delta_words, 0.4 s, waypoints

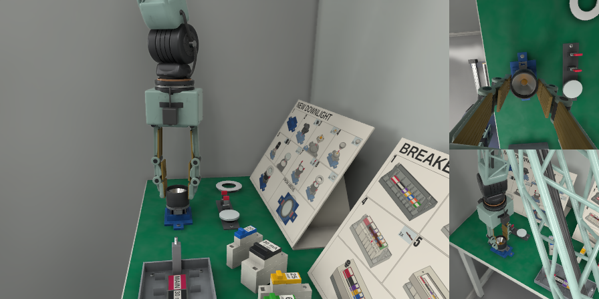R -112 318 768, 0 100 0, 100 0 -7, 57. Base. Camera 399, 0 27 96, 100 -1 0

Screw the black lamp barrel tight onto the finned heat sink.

R left 1 down 1 away 1 cw 9 open 10 B500500500
